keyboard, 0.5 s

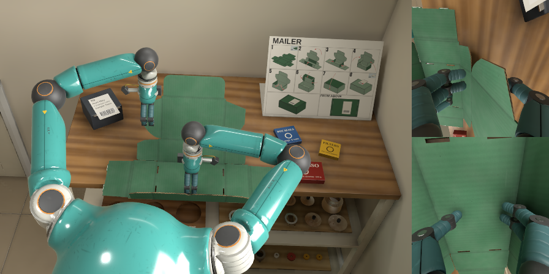R 6 1216 910, -1 100 1, -2 1 -100, 69, tips 0 -42 143, 12 46 145, -12 43 145. L -140 1092 1078, 0 100 -4, 2 4 100, 46, tips 0 33 130, 12 -31 131, -12 -31 131. Base. Camera 1234, 3 74 67, 100 -4 0

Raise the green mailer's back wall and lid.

R> r1 thumb 0 -2 0 index 0 -3 0 L> a1 r33 s104 k3 x2 thumb 0 -1 0
